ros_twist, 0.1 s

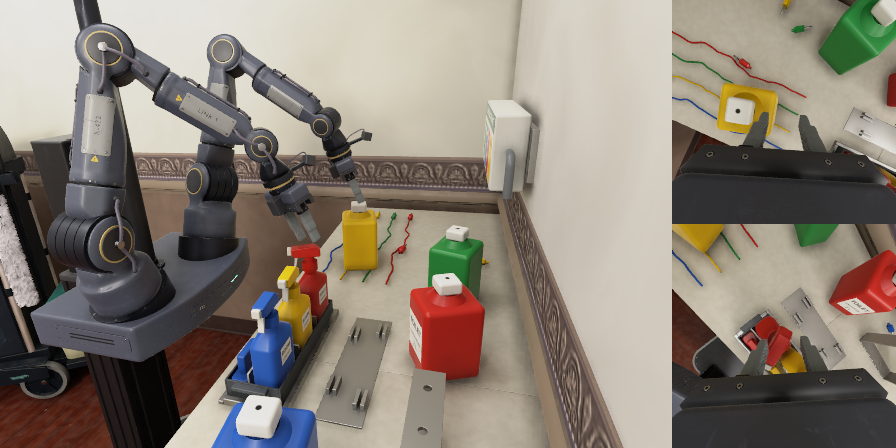R 386 56 244, 34 12 -93, 81 -53 23, 46. L 438 343 252, 35 13 -93, 35 -94 0, 43. Base. Camera 707 -747 593, -28 89 -35, 96 28 -4

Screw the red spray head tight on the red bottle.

right_twist: {linear: {x: -0.003, y: -0.006, z: 0.006}, angular: {x: -0.71, y: 0.11, z: 2.01}}
right_gripper: {position: 0.046}
left_twist: {linear: {x: 0.000, y: 0.000, z: 0.000}, angular: {x: 0.00, y: 0.00, z: 0.00}}
left_gripper: {position: 0.043}
cmd_vel: {linear: {x: 0.000, y: 0.000}, angular: {z: 0.00}}
